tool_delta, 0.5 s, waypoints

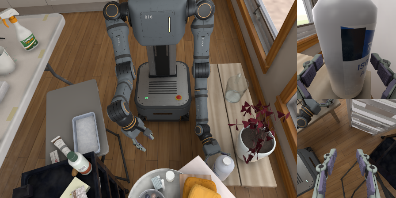R -88 815 357, 34 93 -13, -57 9 -82, 48. L 263 1037 285, 29 10 -95, -96 0 -29, 106. Camera 1107, -8 81 58, 100 9 0

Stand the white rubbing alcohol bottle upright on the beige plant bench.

R500500500 L524487342493506500499
